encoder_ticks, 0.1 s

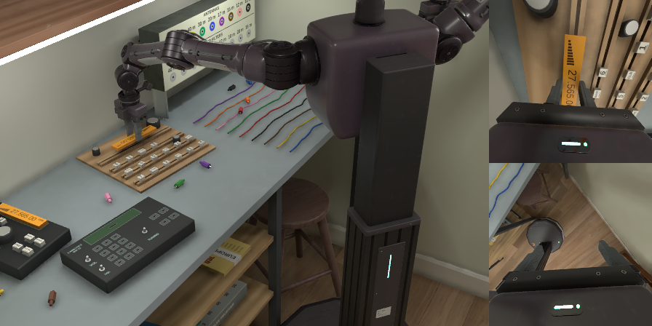R joints 17 135 -7 126 -72 43 123, 327 -393 329, 0 0 -100, 0 -100 0, 110. L joints 91 46 -131 37 -64 31 -150, 545 561 54, 0 1 -100, -85 -53 0, 31. Torso joints 805. Base. Camera -1244 736 1038, 81 -25 -53, -31 -95 -3
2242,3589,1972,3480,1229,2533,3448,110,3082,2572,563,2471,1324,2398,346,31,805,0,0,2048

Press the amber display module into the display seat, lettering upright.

2244,3589,1971,3481,1228,2534,3448,110,3148,2641,591,2566,1284,2331,387,0,805,0,0,2048
